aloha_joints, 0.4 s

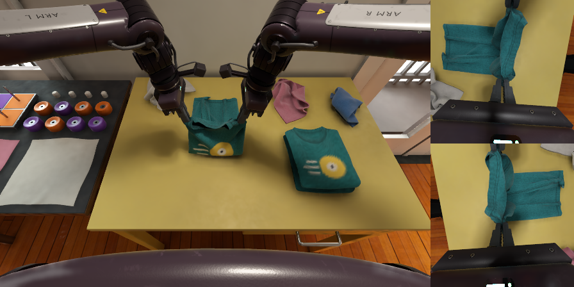R joints 109 28 -114 91 -63 21 66, 527 -78 954, 0 21 -98, 100 0 0, 4. L joints 106 30 -111 90 -66 20 62, 532 89 954, 0 -21 -98, -100 0 0, 5. Torso joints 719. Base. Head 0 56. Camera 128 0 1418, 55 0 -83, 0 -100 0
[1.856, 0.519, -1.941, 1.571, -1.145, 0.347, 1.089, 0.04, 1.895, 0.487, -1.992, 1.594, -1.098, 0.367, 1.146, 0.03, 0.719, 0.000, 0.000, 0.000, 0.000, 0.979]

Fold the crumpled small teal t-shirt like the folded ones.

[1.855, 0.530, -1.937, 1.594, -1.146, 0.338, 1.100, 0.06, 1.895, 0.495, -1.988, 1.612, -1.099, 0.359, 1.156, 0.00, 0.719, 0.004, 0.000, 0.000, 0.000, 0.978]
